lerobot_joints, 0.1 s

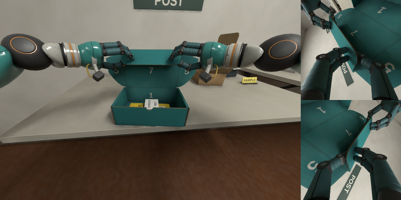R joints 42 52 -36 103 78 -15 -58, 581 -91 1006, 65 75 -13, -43 51 75, 9, tips 0 -12 145, 12 16 146, -12 12 146. L joints 37 39 -22 101 79 -29 -69, 585 81 1006, 63 -77 -13, 44 49 -75, 9, tips 0 14 147, 12 -14 147, -12 -10 146. Torso joints 480. Base. Head 0 30. Camera 198 0 1059, 87 0 -50, 0 -100 0
{"right_j1.pos": 41.6, "right_j2.pos": 51.6, "right_j3.pos": -36.0, "right_j4.pos": 103.2, "right_j5.pos": 77.7, "right_j6.pos": -15.2, "right_j7.pos": -58.4, "right_grip.pos": 7, "right_thumb_x.pos": 0.0, "right_thumb_y.pos": -12.2, "right_thumb_z.pos": 145.5, "right_index_x.pos": 11.5, "right_index_y.pos": 15.9, "right_index_z.pos": 146.5, "right_middle_x.pos": -11.5, "right_middle_y.pos": 12.2, "right_middle_z.pos": 145.5, "left_j1.pos": 36.6, "left_j2.pos": 39.4, "left_j3.pos": -22.2, "left_j4.pos": 100.9, "left_j5.pos": 78.7, "left_j6.pos": -29.3, "left_j7.pos": -69.4, "left_grip.pos": 7, "left_thumb_x.pos": 0.0, "left_thumb_y.pos": 14.3, "left_thumb_z.pos": 146.6, "left_index_x.pos": 11.5, "left_index_y.pos": -14.2, "left_index_z.pos": 146.7, "left_middle_x.pos": -11.5, "left_middle_y.pos": -10.3, "left_middle_z.pos": 145.8, "t1.pos": 479.8, "forward.pos": 0.0, "left.pos": 0.0, "turn_left.pos": 0.0, "pan.pos": -0.1, "tilt.pos": 30.1}

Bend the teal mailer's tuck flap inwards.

{"right_j1.pos": 41.7, "right_j2.pos": 51.4, "right_j3.pos": -35.9, "right_j4.pos": 103.1, "right_j5.pos": 77.1, "right_j6.pos": -15.8, "right_j7.pos": -57.6, "right_grip.pos": 31, "right_thumb_x.pos": 0.0, "right_thumb_y.pos": -27.1, "right_thumb_z.pos": 145.5, "right_index_x.pos": 11.5, "right_index_y.pos": 32.7, "right_index_z.pos": 146.0, "right_middle_x.pos": -11.5, "right_middle_y.pos": 30.5, "right_middle_z.pos": 146.0, "left_j1.pos": 36.8, "left_j2.pos": 39.4, "left_j3.pos": -22.3, "left_j4.pos": 100.8, "left_j5.pos": 78.2, "left_j6.pos": -29.5, "left_j7.pos": -68.8, "left_grip.pos": 31, "left_thumb_x.pos": 0.0, "left_thumb_y.pos": 28.1, "left_thumb_z.pos": 145.5, "left_index_x.pos": 11.5, "left_index_y.pos": -31.9, "left_index_z.pos": 145.7, "left_middle_x.pos": -11.5, "left_middle_y.pos": -29.6, "left_middle_z.pos": 145.8, "t1.pos": 479.8, "forward.pos": 0.0, "left.pos": 0.0, "turn_left.pos": 0.0, "pan.pos": -0.1, "tilt.pos": 30.1}
